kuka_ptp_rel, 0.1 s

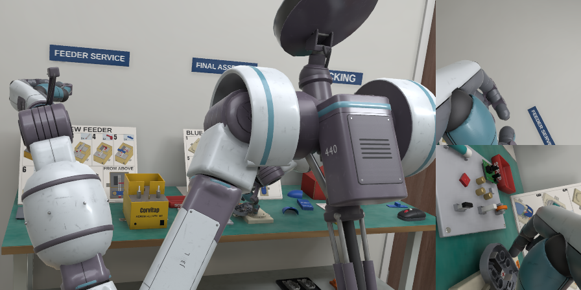R joints 120 41 -125 126 15 -74 68, 664 -129 39, 37 -43 -82, 83 55 9, 44, tips 20 14 153, 21 102 155, 8 55 93. L joints 5 25 78 142 85 -52 81, 377 550 468, 81 -56 17, -56 -83 -1, 3, tips 24 -41 133, 27 -75 136, 9 -54 93. Torso joints 437. Base. Camera -741 604 563, 90 -39 -19, -38 -92 9

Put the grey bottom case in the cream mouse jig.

R: GRIP(37.8)
R: SET_thumb({thumb_x -0.2, thumb_y 3.7, thumb_z 0.0})
R: SET_index({index_x 0.0, index_y -3.0, index_z 0.0})
L: GRIP(3.4)
